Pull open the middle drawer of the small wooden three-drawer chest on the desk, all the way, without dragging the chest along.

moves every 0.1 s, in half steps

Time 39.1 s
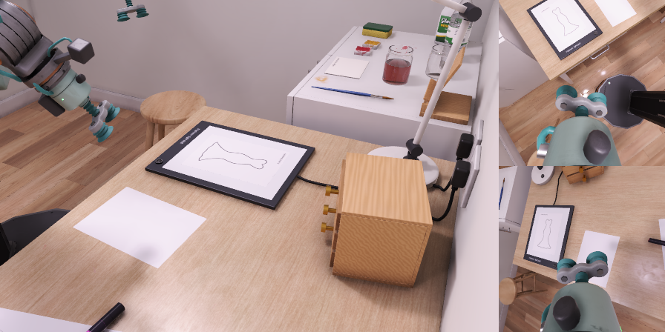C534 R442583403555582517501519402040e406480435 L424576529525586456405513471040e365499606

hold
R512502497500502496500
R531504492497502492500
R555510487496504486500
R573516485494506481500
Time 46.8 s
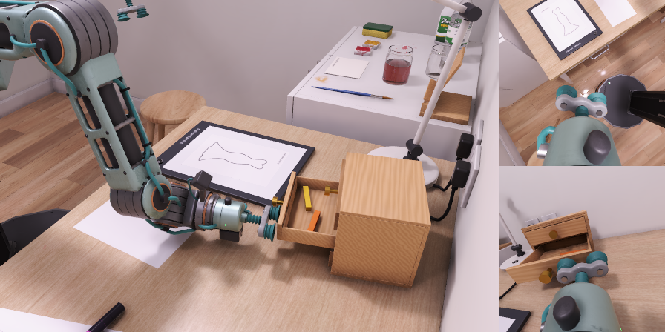C534 R510621388598503479479500402040e437545399 L424576529525587456405513471040e365500605

R463480507508500529500
R459472509508500533500
R463464511508500535500e435410446
R473458511508500535500e432412456
R479452509509500537500e434414474
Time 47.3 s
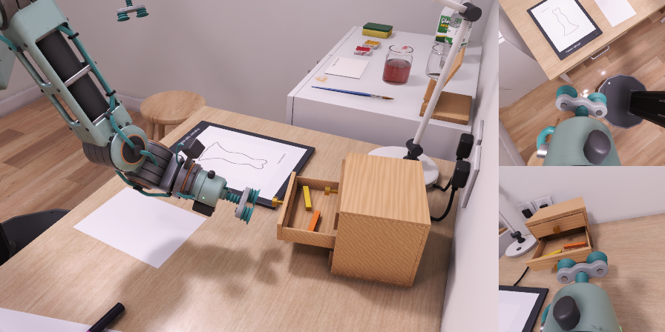C534 R501614390593530480479500402040e422523387 L424576529525587456405513471040e365499606

R484450504508502533500e447420494
R492450499507502527500e463434511
R498464498504502518500
hold
R502496500500500502500
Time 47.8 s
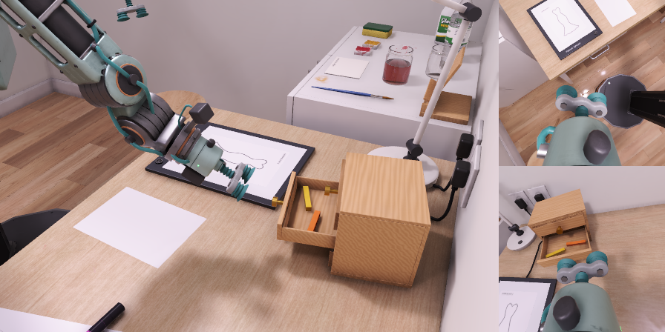C534 R497603391583552482479501402040e413508387 L423576529525586456405513471040e365500605

hold
hold
hold
hold
hold
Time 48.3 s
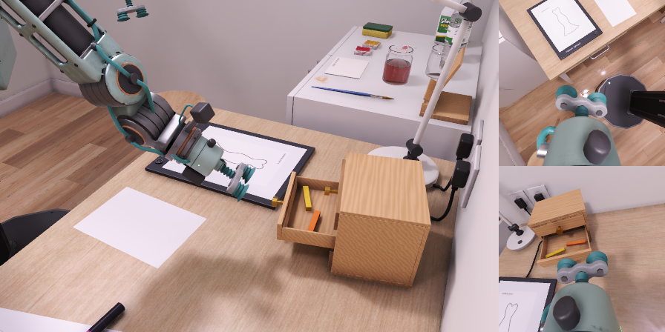C534 R498603391583553482479500402040e413508387 L424576529525587456405513471040e365500605

hold
R500500500
hold
hold
hold
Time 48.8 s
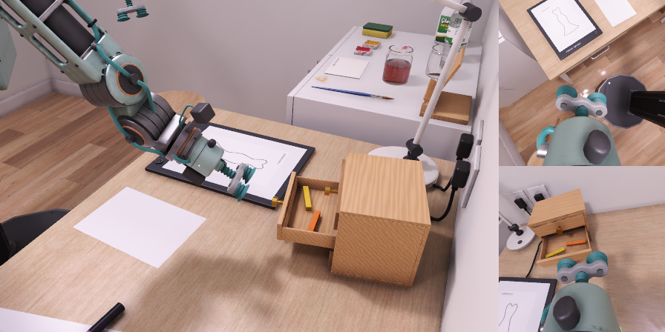C534 R498603391583553482479500402040e413508387 L424576529525587456405513471040e365500606

done
